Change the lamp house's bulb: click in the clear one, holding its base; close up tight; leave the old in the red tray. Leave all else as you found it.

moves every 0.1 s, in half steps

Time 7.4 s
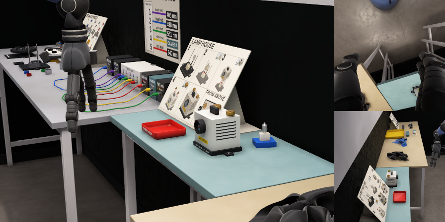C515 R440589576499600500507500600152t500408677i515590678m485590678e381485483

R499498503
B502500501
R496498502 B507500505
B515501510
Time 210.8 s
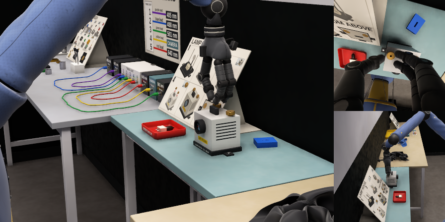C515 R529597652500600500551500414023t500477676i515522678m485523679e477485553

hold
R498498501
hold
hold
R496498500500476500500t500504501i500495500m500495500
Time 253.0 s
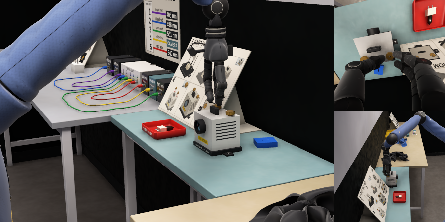C515 R530598651500600500485500599020t500478676i515518677m485524679e488495549

R498474501t500498501i500504501e488490504
R498484501500500500500e495496504
Ri500503501e500502504
Rt500499500
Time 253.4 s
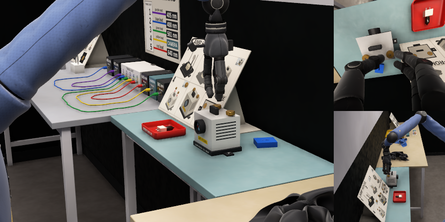C515 R530595651500600500485500599023t500476677i515521678m485523678e486493549

hold
hold
R496486500t500492500i500509500m500508500
R491470500t500483500i500517500m500517500e478478504
R475450494t500477500i500524500m500524500e461456497
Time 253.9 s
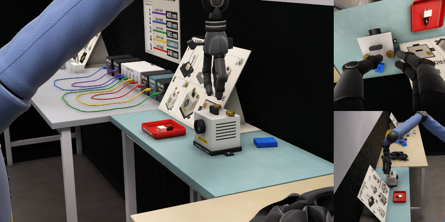C515 R530594651500600500485500599033t500471677i515527678m485527678e484491549

R453436485t500474500i500526500m500527500e460452482
R428442475t500478500i500523500m500523500e472460460
R408462467e482472446
R400472464e487478442
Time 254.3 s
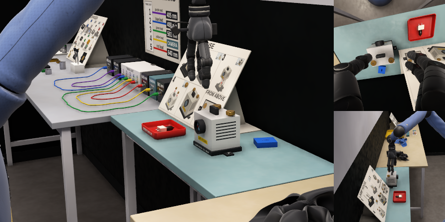C515 R516582646501600500485500599095t500441677i515558678m485558678e477482540

R396474466e486480444
R396474466t500499500e486480449
R394474465e486482449
R398476465e486486453
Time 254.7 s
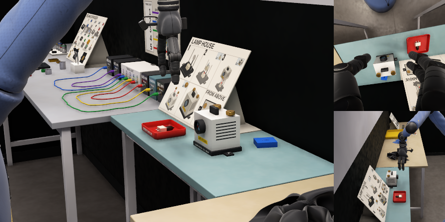C515 R494576638501600500485500599099t500439677i515560678m485560678e473476528

R404478469e486488458
R419480475e490490467
R432484480e494494474
R455488486499500503500e496498482
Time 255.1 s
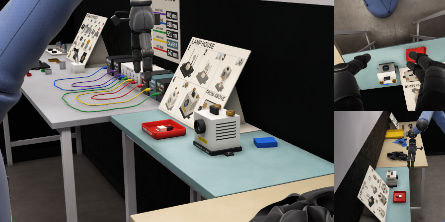C515 R478573632501600500485500599099t500438677i515560678m485560678e469473520

R471492492e499500489
R485496496e502502495
hold
hold
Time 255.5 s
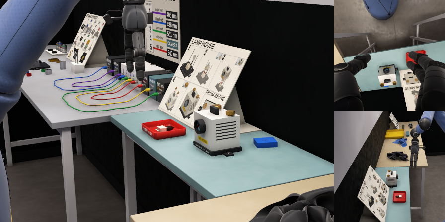C515 R473572630500600500485500599099t500438677i515560678m485560678e469473519

hold
hold
hold
hold
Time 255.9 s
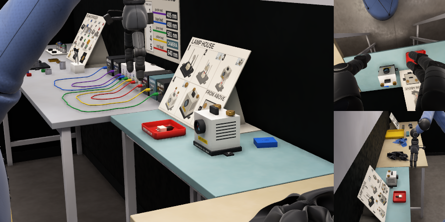C515 R473572630500600500485500599099t500438677i515560678m485560678e469473519

hold
hold
hold
hold
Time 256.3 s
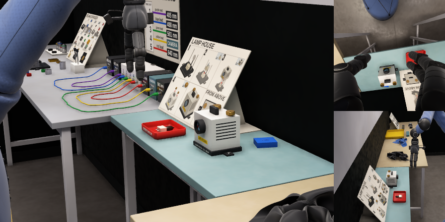C515 R473572630500600500485500599099t500438677i515560678m485560678e469473519

done
